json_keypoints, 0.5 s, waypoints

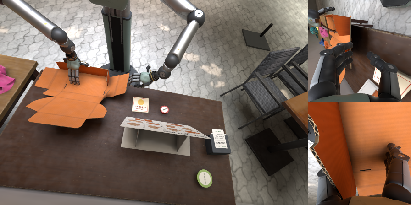R 458 -136 12, 6 0 -100, 100 2 6, 126, tips 0 -76 145, 23 74 147, 0 74 147, -23 74 146. L 505 252 96, 3 -74 -67, -1 67 -74, 34, tips 0 27 145, 23 -25 147, 0 -25 146, -23 -25 147. Base. Camera 1052 326 883, -48 9 -87, -12 98 16
{"right": {"points": [449.9, -136.1, 132.1, 384.6, -137.9, 7.7, 530.4, -134.5, 17.0], "thumb": [0.0, -75.5, 144.9], "index": [23.0, 74.1, 146.7], "middle": [0.0, 74.0, 146.6], "ring": [-23.0, 74.2, 146.5]}, "left": {"points": [501.5, 341.0, 176.4, 504.8, 270.5, 75.6, 505.6, 234.0, 115.8], "thumb": [0.0, 26.9, 144.9], "index": [23.0, -25.1, 146.8], "middle": [0.0, -25.1, 146.4], "ring": [-23.0, -24.9, 146.8]}, "base": [0.0, 0.0, 0.000]}

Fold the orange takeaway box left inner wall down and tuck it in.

{"right": {"points": [455.9, -135.8, 120.9, 387.4, -138.9, 1.1, 523.9, -134.6, 0.8], "thumb": [0.0, -75.7, 145.1], "index": [23.0, 69.3, 148.4], "middle": [0.0, 69.0, 147.6], "ring": [-23.0, 70.4, 147.7]}, "left": {"points": [532.3, 321.2, 133.1, 540.4, 238.2, 40.9, 530.3, 203.1, 94.2], "thumb": [0.0, 32.6, 145.0], "index": [23.0, -30.0, 146.9], "middle": [0.0, -30.0, 146.4], "ring": [-23.0, -30.6, 146.8]}}
